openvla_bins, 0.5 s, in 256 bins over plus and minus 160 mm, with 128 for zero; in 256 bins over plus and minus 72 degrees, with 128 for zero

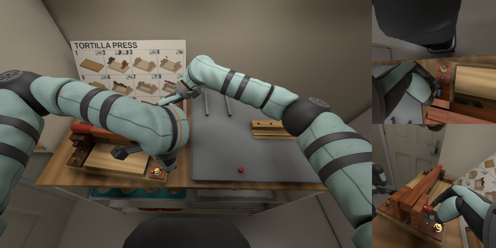R -70 2 496, -8 93 35, -99 -13 11, 4, tips 12 27 104, 13 50 105, 6 38 53. L -81 89 424, -46 -3 89, -51 -81 -30, 0, tips 17 -37 68, 14 -40 105, 5 -37 62. Base. Camera 505, 0 -61 -79

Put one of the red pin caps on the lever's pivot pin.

127 131 126 128 132 133 0 133 148 114 133 109 113 128 128 129 129 126 129 128 128 128 0 128 128 128 128 128 128 128 128 128 128 128 128
